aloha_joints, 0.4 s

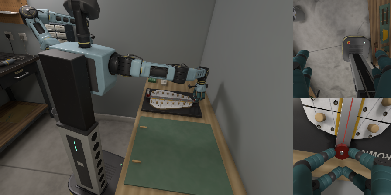R joints 71 74 -84 55 -91 74 136, 449 -633 57, 4 -7 -100, 90 43 0, 20, tips 18 -18 130, 19 18 130, -19 5 126, -19 -5 126. L joints -10 128 32 128 -50 80 -41, 342 227 293, 0 0 -100, 0 -100 0, 112, tips 19 66 131, 19 -66 131, -19 -66 131, -19 66 131. Torso joints 746. Base. Camera -622 -590 678, 80 27 -54, 35 -93 5
[-0.172, 2.237, 0.552, 2.240, -0.865, 1.395, -0.716, 1.00, 0.019, 0.066, 0.131, 0.019, -0.066, 0.131, -0.019, -0.066, 0.131, -0.019, 0.066, 0.131, 1.247, 1.290, -1.471, 0.964, -1.582, 1.284, 2.380, 0.17, 0.018, -0.018, 0.130, 0.019, 0.018, 0.130, -0.019, 0.005, 0.126, -0.019, -0.005, 0.126, 0.746, 0.000, 0.000, 0.000]

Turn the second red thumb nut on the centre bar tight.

[-0.174, 2.238, 0.553, 2.239, -0.865, 1.395, -0.716, 1.00, 0.019, 0.066, 0.131, 0.019, -0.066, 0.131, -0.019, -0.066, 0.131, -0.019, 0.066, 0.131, 1.247, 1.287, -1.471, 0.960, -1.585, 1.286, 2.424, 0.04, 0.018, 0.004, 0.121, 0.018, -0.015, 0.112, -0.019, -0.014, 0.114, -0.019, 0.013, 0.114, 0.746, 0.000, 0.000, 0.000]
